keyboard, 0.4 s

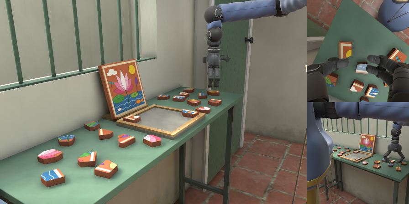R 297 332 1389, -2 100 -1, -9 -1 -100, 44, tips 0 -34 159, 15 33 160, -15 33 160. Base. Camera 1189, -1 28 96, 100 2 0

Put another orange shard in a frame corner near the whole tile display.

> d18 f11 w36 q2
